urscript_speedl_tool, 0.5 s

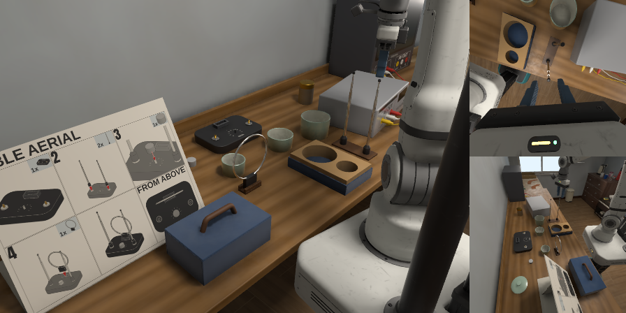R 388 387 1080, 0 100 1, 37 -1 93, 40. Camera 652, 0 52 85, 100 0 0

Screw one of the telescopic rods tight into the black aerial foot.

speedl(in_tool([-0.002, 0.003, 0.107, 0.02, -0.01, 0.00]), a=5)
rq_move(162)
